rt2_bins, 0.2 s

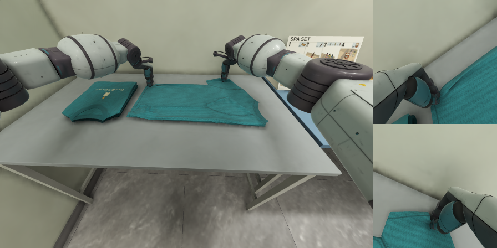R 1110 -226 822, 1 -1 -100, 98 -22 1, 0, tips 21 47 154, 30 64 155, 6 61 154. L 1016 273 822, 0 0 -100, -100 5 0, 0, tips 21 -50 154, 30 -61 154, 6 -65 155. Base. Head 2 46. Camera 259 3 1223, 70 3 -72, 4 -100 0

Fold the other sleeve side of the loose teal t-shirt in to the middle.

0 128 128 127 128 128 128 255 129 134 125 128 124 125 128 126 126 128 128 128 128 128 128 255 128 128 128 128 128 128 128 128 128 128 128 128 128 128
